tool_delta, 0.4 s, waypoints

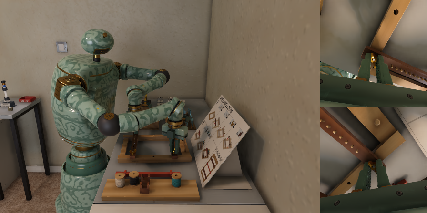R 69 543 970, 1 100 -1, 87 -1 -50, 13. L -129 542 1182, 0 100 1, 25 1 -97, 13. Base. Camera 602, 0 32 95, 100 -1 0

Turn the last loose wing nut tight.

R499500501500500612488 L500501502500499612488 B500500500
